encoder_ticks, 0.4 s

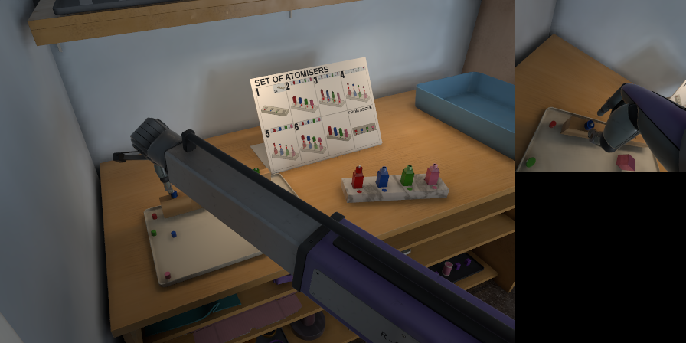R joints -6 96 293 -27 -71 49, 911 16 905, 0 0 -100, 77 -64 0, 12, tips 15 26 122, 15 69 123, 6 36 87, -8 31 79, -18 32 71. Torso joints 522. Base. Camera 170 331 1466, 63 -52 -57, -66 -75 -5
1985,3143,293,1742,1244,2603,12,15,26,122,15,69,123,6,36,87,-8,31,79,-18,32,71,522,0,0,2048

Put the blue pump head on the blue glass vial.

1986,3141,292,1742,1247,2603,12,15,26,122,15,69,123,6,36,87,-8,31,78,-18,32,71,522,0,0,2048
